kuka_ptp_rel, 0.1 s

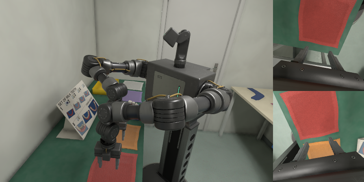R joints 102 11 -108 117 -71 3 149, 424 -86 955, 0 -1 -100, 71 -70 0, 67. L joints 100 3 -111 80 -71 14 33, 557 48 954, 0 0 -100, -71 71 0, 66. Torso joints 762. Base. Camera 831 509 1588, -61 -67 -43, -76 65 6

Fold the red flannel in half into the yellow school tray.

R: PTP_REL {A1 0.76, A2 0.07, A3 0.18, A4 0.29, A5 0.04, A6 0.71, A7 0.25}
L: PTP_REL {A1 0.71, A2 0.11, A3 0.09, A4 0.36, A5 -0.18, A6 0.54, A7 0.20}
SET_torso({t1 -7.4})
